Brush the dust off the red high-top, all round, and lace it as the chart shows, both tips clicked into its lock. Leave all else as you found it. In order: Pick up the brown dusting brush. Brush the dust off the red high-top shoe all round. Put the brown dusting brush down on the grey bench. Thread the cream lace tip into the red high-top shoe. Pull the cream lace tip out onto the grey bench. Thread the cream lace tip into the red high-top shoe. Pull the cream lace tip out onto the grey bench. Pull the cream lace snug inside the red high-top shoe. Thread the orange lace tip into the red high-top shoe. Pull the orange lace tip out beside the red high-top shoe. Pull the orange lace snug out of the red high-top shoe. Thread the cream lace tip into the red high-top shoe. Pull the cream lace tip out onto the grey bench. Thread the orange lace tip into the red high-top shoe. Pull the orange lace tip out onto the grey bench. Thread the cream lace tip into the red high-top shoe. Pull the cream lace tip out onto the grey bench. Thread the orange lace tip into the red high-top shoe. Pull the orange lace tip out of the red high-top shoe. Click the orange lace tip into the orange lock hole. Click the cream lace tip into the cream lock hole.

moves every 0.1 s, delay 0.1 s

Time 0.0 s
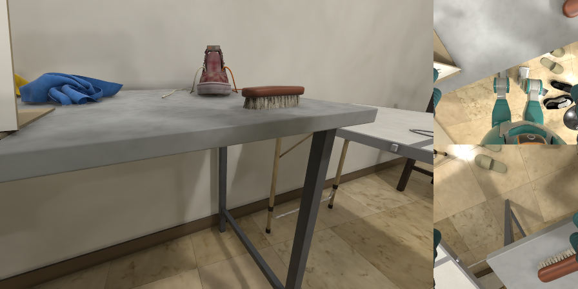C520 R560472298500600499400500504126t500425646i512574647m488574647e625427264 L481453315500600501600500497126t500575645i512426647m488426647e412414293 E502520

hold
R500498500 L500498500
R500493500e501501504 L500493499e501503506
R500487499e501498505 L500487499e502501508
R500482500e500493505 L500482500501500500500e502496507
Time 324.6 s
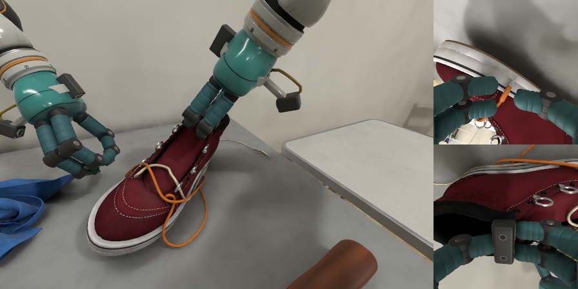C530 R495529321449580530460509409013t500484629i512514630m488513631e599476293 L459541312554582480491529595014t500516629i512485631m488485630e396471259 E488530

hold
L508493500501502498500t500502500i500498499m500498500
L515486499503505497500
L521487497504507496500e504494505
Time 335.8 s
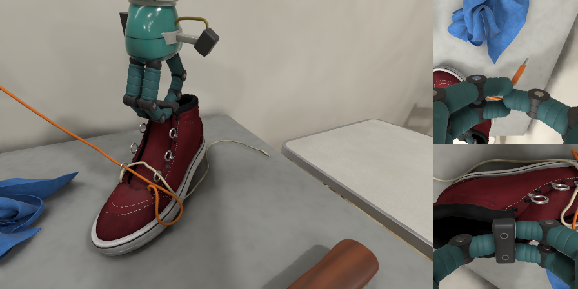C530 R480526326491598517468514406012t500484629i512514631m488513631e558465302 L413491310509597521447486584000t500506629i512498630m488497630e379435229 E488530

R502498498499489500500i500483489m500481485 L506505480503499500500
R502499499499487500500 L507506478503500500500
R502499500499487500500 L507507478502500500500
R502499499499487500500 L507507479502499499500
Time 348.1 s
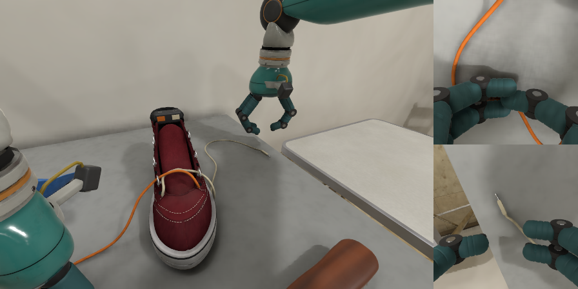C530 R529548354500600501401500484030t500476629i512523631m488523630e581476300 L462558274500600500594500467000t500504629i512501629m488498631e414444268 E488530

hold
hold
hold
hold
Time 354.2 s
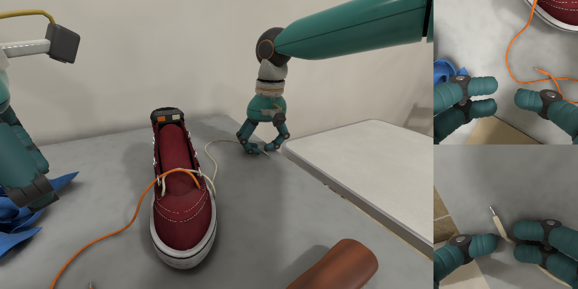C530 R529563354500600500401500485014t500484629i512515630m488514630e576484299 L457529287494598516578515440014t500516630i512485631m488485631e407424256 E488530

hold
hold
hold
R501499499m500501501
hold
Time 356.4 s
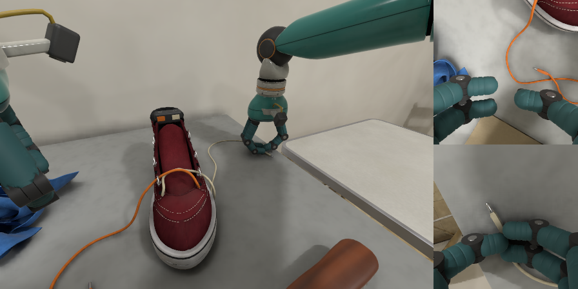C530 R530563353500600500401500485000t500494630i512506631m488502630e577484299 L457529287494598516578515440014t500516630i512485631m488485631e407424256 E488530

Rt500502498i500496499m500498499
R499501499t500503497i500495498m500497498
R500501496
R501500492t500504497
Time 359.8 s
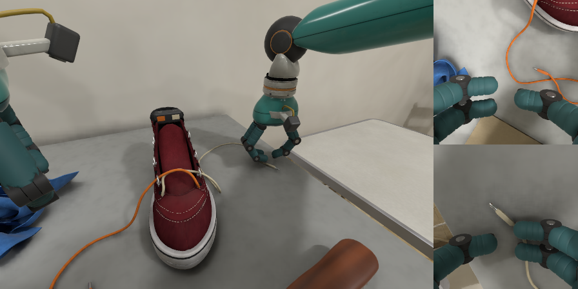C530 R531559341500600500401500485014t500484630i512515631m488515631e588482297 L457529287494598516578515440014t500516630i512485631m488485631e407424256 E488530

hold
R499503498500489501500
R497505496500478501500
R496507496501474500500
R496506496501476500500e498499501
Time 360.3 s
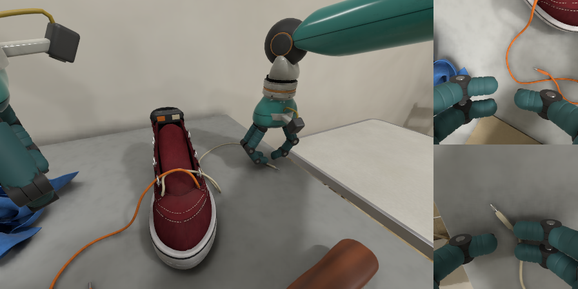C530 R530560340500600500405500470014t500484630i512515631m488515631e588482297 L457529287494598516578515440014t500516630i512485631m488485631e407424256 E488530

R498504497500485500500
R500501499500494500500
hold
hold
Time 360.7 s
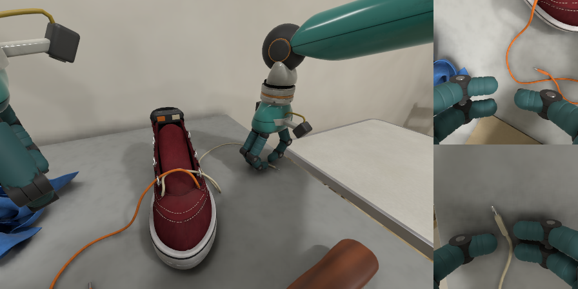C530 R529562339500600501415500448014t500484630i512515631m488515631e587482297 L457529287494598516578515440014t500516630i512485631m488485631e407424256 E488530

hold
R500502500
R500505500
R499506500
R500500500
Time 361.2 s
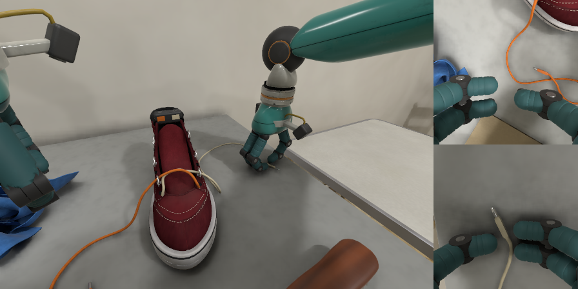C530 R529563339499600501415500448014t500484630i512515630m488515631e587483297 L457529287494598516578515440014t500516630i512485631m488485631e407424256 E488530

hold
hold
hold
hold
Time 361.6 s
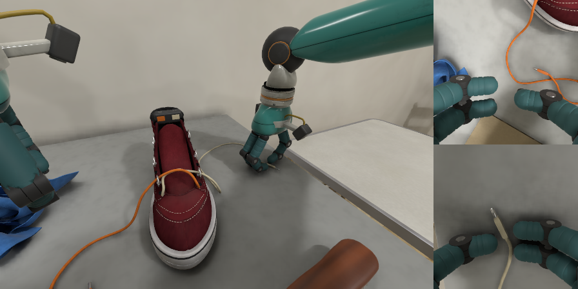C530 R529563339499600500415500448014t500484629i512515630m488515631e587483297 L457529287494598516578515440014t500516630i512485631m488485631e407424256 E488530

hold
Rm500501500
R500499500
hold
R501499500
hold
R500501500m500499500
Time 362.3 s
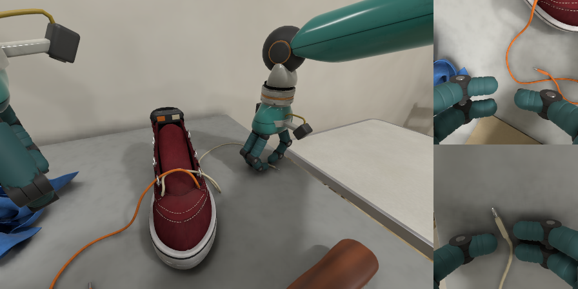C530 R529563339500600501415500448014t500484630i512515630m488516631e588482297 L457529287494598516578515440014t500516630i512485631m488485631e407424256 E488530

hold
R500501499
hold
hold
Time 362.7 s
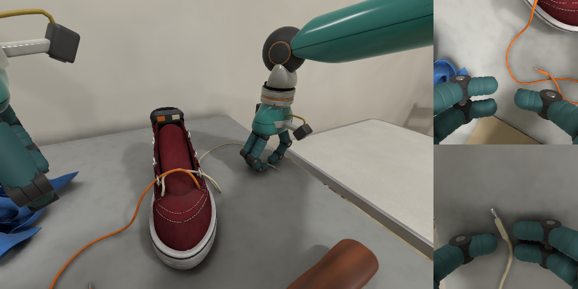C530 R529563339499600501415500448014t500484630i512515630m488515631e588482297 L457529287494598516578515440014t500516630i512485631m488485631e407424256 E488530

hold
Rt500505500i500495500m500495500
hold
Ri500495500m500495500
R500501500t500504500i500495500m500495500
R500502500i500495500m500495500
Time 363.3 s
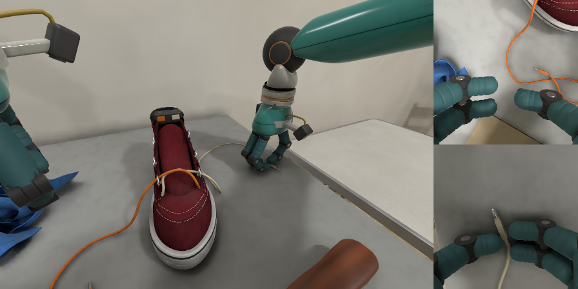C530 R529563339499600501415500448006t500488630i512511630m488511631e588482297 L457529287494598516578515440014t500516630i512485631m488485631e407424256 E488530

R500502500t500504500i500495500m500495500
Rt500499500i500500501m500495500
Ri500501500m500495500
Rt500501499i500499499m500499499
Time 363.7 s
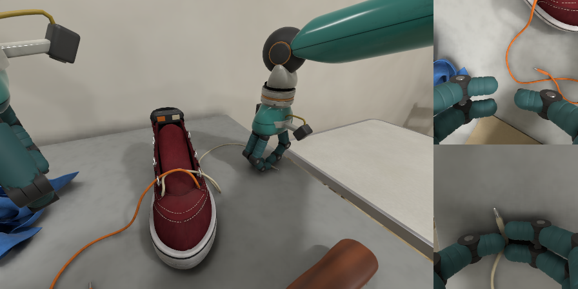C530 R529563339499600501415500448000t500490630i512507631m488505631e588483297 L457529287494598516578515440014t500516630i512485631m488485631e407424256 E488530

Rt500503499i500498499m500499499
R501501500t500504498i500497499m500499499
Rt500504498
R500501500t500504498i500496499m500498499
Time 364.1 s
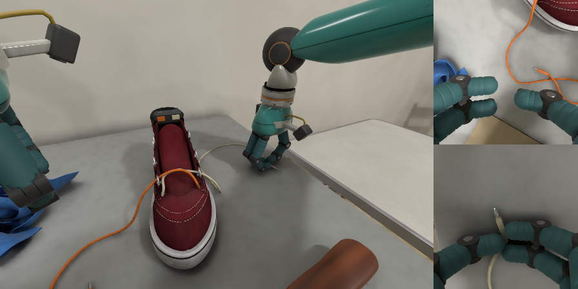C530 R529563339499600501415500448000t500490629i512507630m488503630e588483297 L457529287494598516578515440014t500516630i512485631m488485631e407424256 E488530

Rt500505497i500496498m500498498
hold
hold
hold
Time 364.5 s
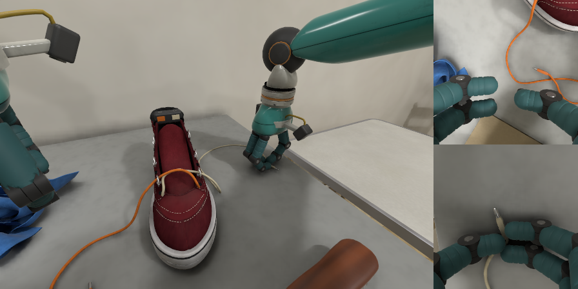C530 R529563339499600501415500448000t500491629i512507630m488502629e588483297 L457529287494598516578515440014t500516630i512485631m488485631e407424256 E488530

R500496500
R500492499500501500500
R499484497500505500500
R498479492500512499500
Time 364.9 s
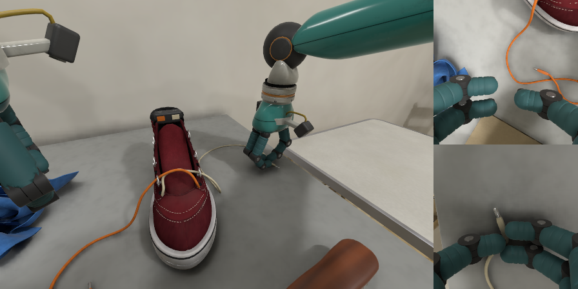C530 R529561339500600500414500449000t500491629i512508631m488502629e588482297 L457529287494598516578515440014t500516630i512485631m488485631e407424256 E488530

R496475482501526497500
R493473473502539496500
R491472468503546496500
R491472467504549496500e498486502
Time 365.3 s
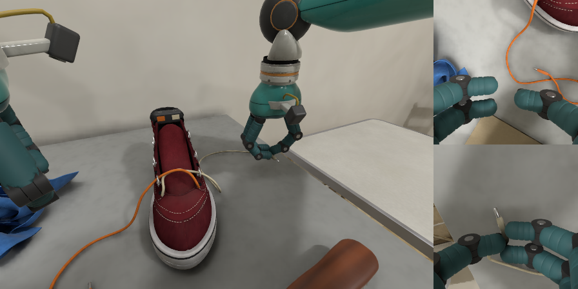C530 R527551332503600502402504482000t500491629i512508631m488502629e590477297 L457529287494598516578515440014t500516630i512485631m488485631e407424256 E488530

R485472469504550496500e489487505
R477472473505549496500e479490508
R467474479506547496500e466493511
R461474485507546496500e457492511
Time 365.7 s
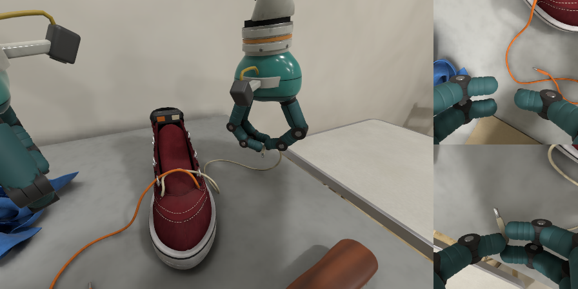C530 R521539319512599503414508551000t500491629i512508631m488502629e586472299 L457529287494598516578515440014t500516630i512485631m488485631e407424256 E488530

R460482488508544497500
R462492490508543497500
R465500491509543498500
R467504491510542498500e459498499
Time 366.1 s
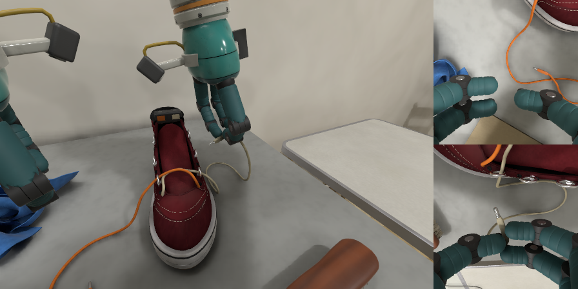C530 R503531313521598504472502596000t500491629i512508631m488502629e568470302 L457529287494598516578515440014t500516630i512485631m488485631e407424256 E488530

R468506491511540498500e459492497
R468505491511539498500e459494495
R475505493509532498500
R483503495507523499500
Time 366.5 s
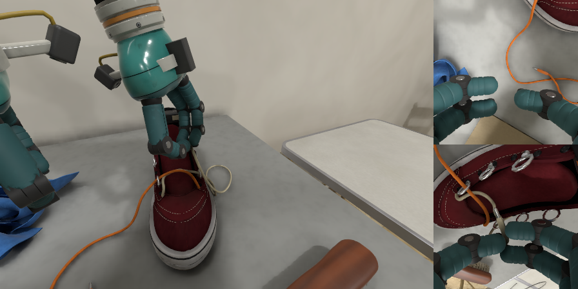C530 R490534309527596505529487595000t500491629i512508631m488502629e550469301 L457529287494598516578515440014t500516630i512485631m488485631e408424256 E488530

R491501498504512500500
R497501499502504500500
hold
R500500500
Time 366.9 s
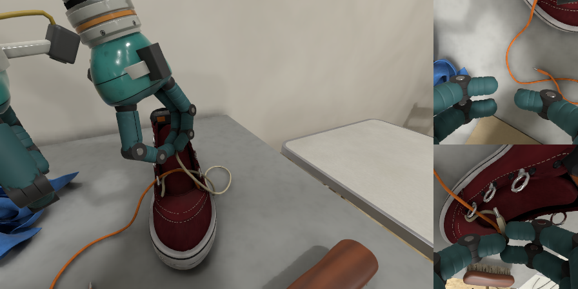C530 R486534308529595506543482588000t500491629i512508631m488502629e544470300 L457529287494598516578515440014t500516630i512485631m488485631e407424256 E488530

hold
R500502500
R500504500
R500507500500499501500
R500508500
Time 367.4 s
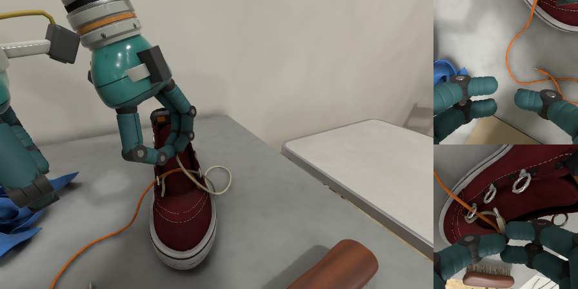C530 R486535308529596506543482589000t500491629i512508631m488502629e544471300 L457529287494598516578515440014t500516630i512485631m488485631e407424256 E488530

R500507500
R499505500
R497503501500499501500
R497502501
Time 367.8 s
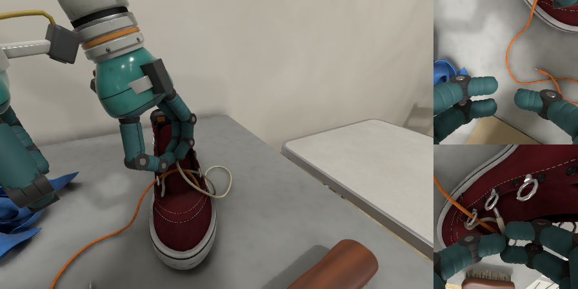C530 R486538308528596506542482589000t500491629i512508631m488502629e544472300 L457529287494598516578515440014t500516630i512485631m488485631e407424256 E488530

R497501500501500501500
R497501500501500501500
hold
hold
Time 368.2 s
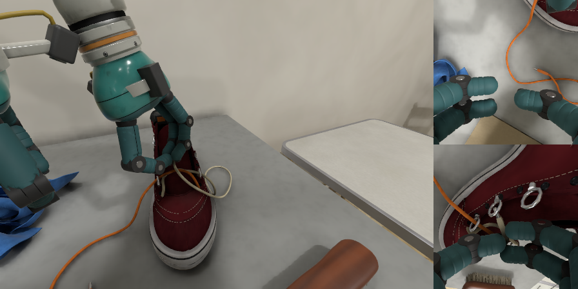C530 R485539308527596507542482589000t500491629i512508631m488502629e543473300 L457529287494598516578515440014t500516630i512485631m488485631e407424256 E488530

hold
L493498500
L485495499
L475491499
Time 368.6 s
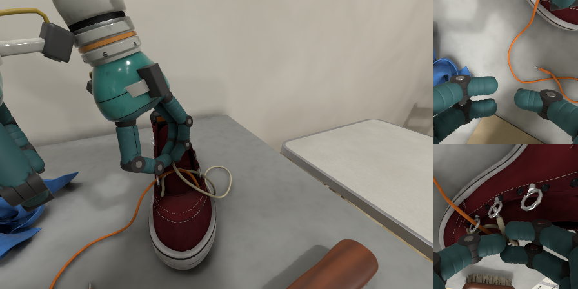C530 R485539308526596507542482589000t500491629i512508631m488502629e543473300 L455528287494598516578515440014t500516630i512485631m488485631e406424255 E488530

L469490499
L472491499
L480493499
L490496500
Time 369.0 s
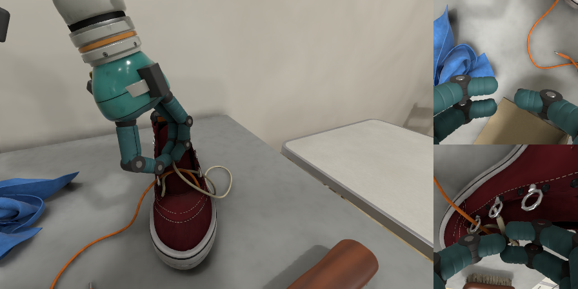C530 R485539308527596507542482589000t500491629i512508631m488502629e544473300 L444524287494598517578515440014t500516630i512485631m488485631e397423247 E488530

L497499500
hold
hold
R499500500501499500500
R498501501502499501500
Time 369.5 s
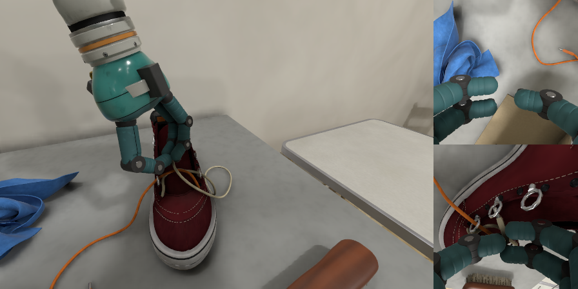C530 R485539308527596507542482589000t500491629i512508631m488502629e543473300 L442524287494598516578515440014t500516630i512485631m488485631e395423244 E488530

R496501501503499502500
R496501501503499502500
R495501501503498503500
R494502501503498503500
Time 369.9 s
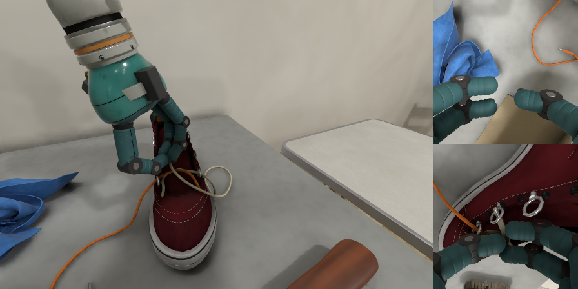C530 R483539309524596511541479589000t500491629i512508631m488502629e543473300 L442524287494598516578515440014t500516630i512485631m488485631e395423244 E488530

R495502501503498503500
R495501501503498503500
R496501501503498503500
R497501501
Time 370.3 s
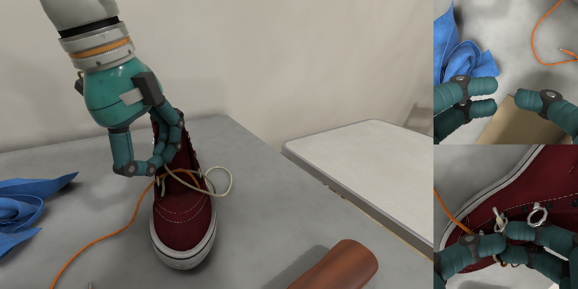C530 R481540309519597517539477589000t500491629i512508631m488502629e544473300 L442524287494598516578515440014t500516630i512485631m488485631e395423244 E488530

R498501500501500501500
Rt500504498m500499500
Ri500495498
R500500501
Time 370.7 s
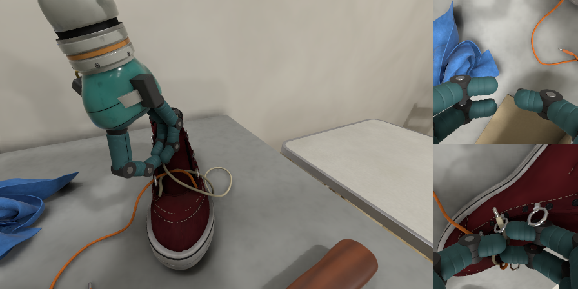C530 R480540309518597518539476589000t500492629i512508631m488502629e544473300 L442524287494598516578515440014t500516630i512485631m488485631e395423244 E488530

hold
Rt500501498i500497498m500502500
Rt500497500i500502499m500508502
Rt500494500i500506499m500512501
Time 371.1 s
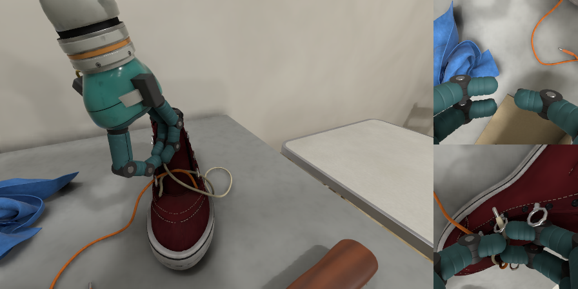C530 R480540310517597518539476589000t500491629i512508631m488503629e544473300 L442524287494598516578515440014t500516630i512485631m488485631e395423244 E488530

Rt500494501m500510501
Rt500494501
Rt500497500
Rt500499500
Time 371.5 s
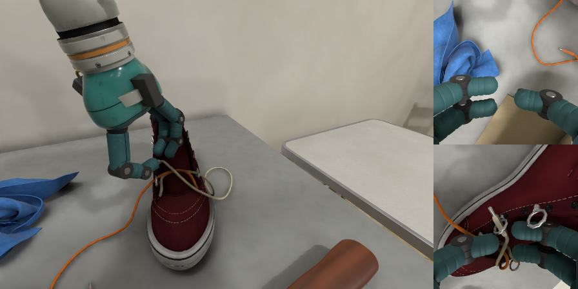C530 R480540310518597518539476589012t500485629i512513630m488513630e544473300 L442524287494598516578515440014t500516630i512485631m488485631e395423244 E488530

Rt500501500
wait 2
R499498499
R499495499
R500491498
R503488498
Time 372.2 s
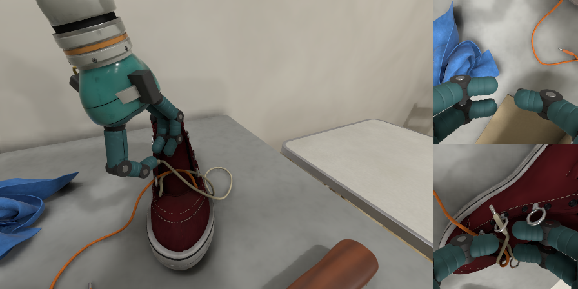C530 R480538309518597518539476589012t500485629i512514630m488514630e544472300 L442524287494598516578515440014t500516630i512485631m488485631e395423244 E488530

R511481499
R522475500500499500500 L501500501
R532471502499497500500e533480507 L507502506498502499500
R539472504498492500500 L514505512495504499500e514503517
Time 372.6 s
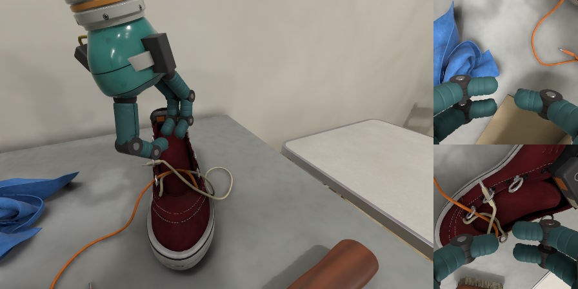C530 R487529309517597518538476590012t500485629i512514630m488514630e549468301 L443524287494599516578514439014t500516630i512485631m488485631e395423244 E488530

R544480510495480499500 L523508521491506498500e523509528
R546488516492467499500 L531510529488508497500e527517535
R547495519491459499500 L535513532486510496500e529527538
R547498521492455500500 L536512532487510495500e530531536
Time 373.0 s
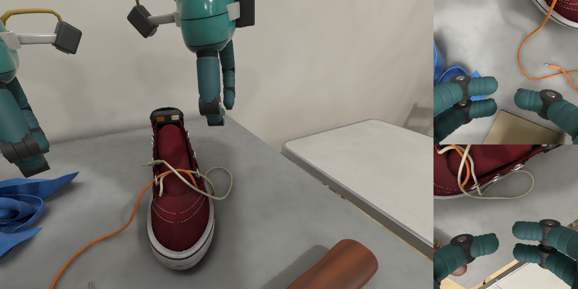C530 R505522314511598516504484599012t500485629i512514630m488514630e570461302 L454528297499600502572502431014t500516630i512485631m488485631e403427255 E488530

R545497521493453501500 L534510530489509495500e530530530
R545501520494454501500 L531513525490508495500e530531527
R537499517496462501500 L526512519493506496500
R527499513497472501500 L520512512
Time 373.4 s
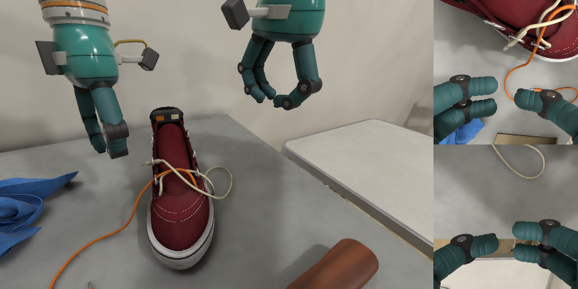C530 R522521321501599511448492585012t500485629i512514630m488514630e594460297 L466532307504599486563487424014t500516630i512485631m488485631e416440269 E488530

R514500506499484500500 L513510506
R505500502500494500500 L508507504
R500500500 L504504502500500500500
hold
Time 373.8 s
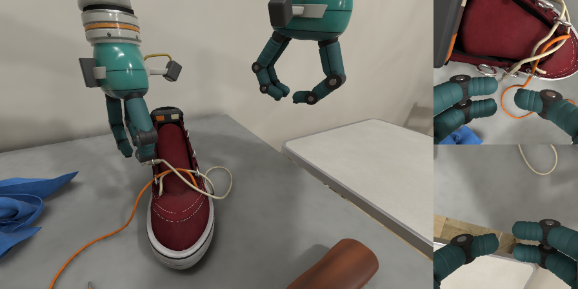C530 R529521325497600508427492568012t500485629i512514630m488514630e601460293 L473536311505598483561484422014t500516630i512485631m488485631e423446273 E488530

hold
hold
L498502499505497500500
L498504499510494499500
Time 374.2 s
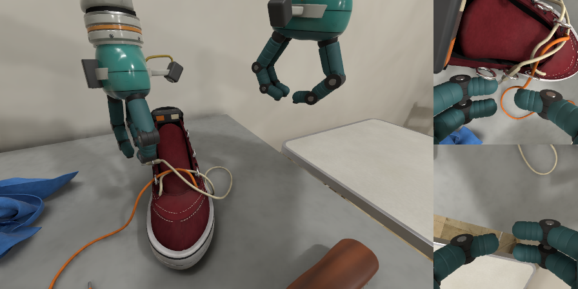C530 R529521325497600508427492568012t500485629i512514630m488514630e601460293 L473536311505599484561484423014t500516630i512485631m488485631e423446273 E488530

L498505498514491498500
L498507498516490498500
L500508499512493499500
L502508500506497499500
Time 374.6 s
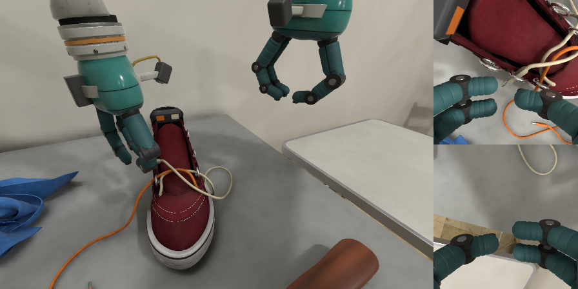C530 R529521325497600508427492568012t500485629i512514630m488514630e601460293 L473539310508600505570498429014t500516630i512485631m488485631e419440270 E488530

L502507500
L500505500
hold
L500502500
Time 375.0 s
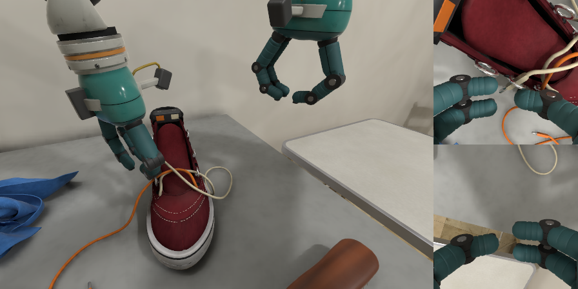C530 R529521325498600508427492568012t500485629i512514630m488514630e601460293 L473541311509599508571499430014t500516630i512485631m488485631e419440270 E488530

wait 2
Lt500495500i500505500m500505500
hold
Lt500495500i500505500m500505500
Lt500496500i500505500m500505500
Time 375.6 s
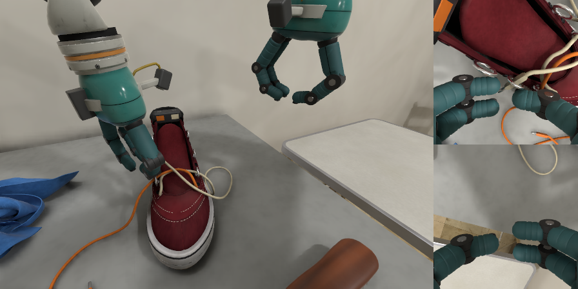C530 R529521325498600508427492568012t500485629i512514630m488514630e601460293 L473541311509599508571499430010t500514630i512487631m488487631e419440270 E488530

Lt500496500i500505500m500505500
Lt500496500i500505500m500505500
Lt500496500i500504500m500504500
L500500501t500500499i500501499m500501499
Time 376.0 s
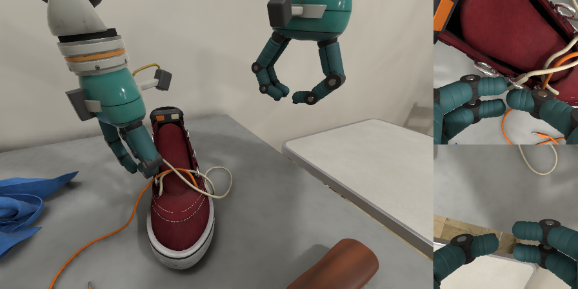C530 R529521325498600508427493568012t500485629i512514630m488514630e601460293 L473542311509599508571499430000t500509630i512493631m488493631e419441270 E488530

Lt500497497i500503497m500503497
Lt500495495i500506495m500505496
L500500500i500505497m500504497
Lt500497499i500503499m500502500
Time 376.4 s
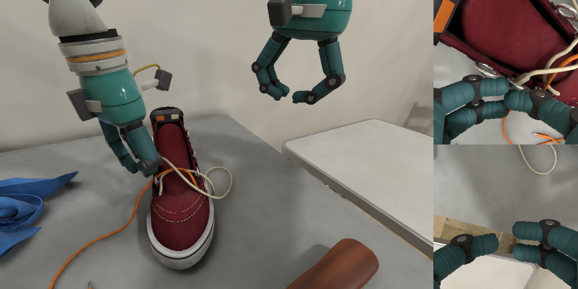C530 R529521325497600508427492568012t500485629i512514630m488514630e601460293 L473542311509599508571499430000t500507628i512495630m488496629e419441270 E488530

Lt500499500i500502500m500499501
hold
Lm500501500
Lm500501500
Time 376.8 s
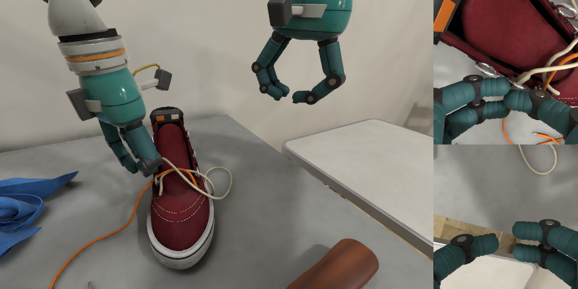C530 R529521325498600508427492568012t500485629i512514630m488514630e601460293 L473542311509599508571499430000t500507628i512495630m488497629e419440270 E488530

L500500501500502501500
L499499502501504502500t500498499
L498497502501506503500e505495500
L497497503501507504500
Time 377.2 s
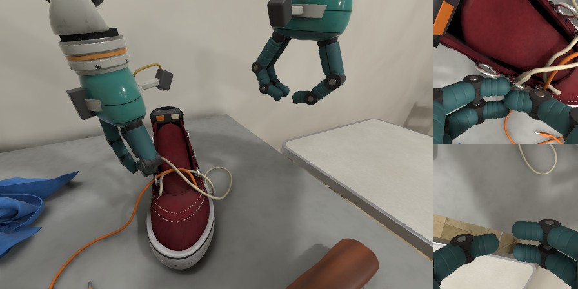C530 R529521325498600508427492568012t500485629i512514630m488514630e601460293 L473541311508599508569501428000t500507628i512495630m488497630e419440270 E488530

L497496503501508504500
L497497502501507503500
L498497502501505502500
L499499501500503502500
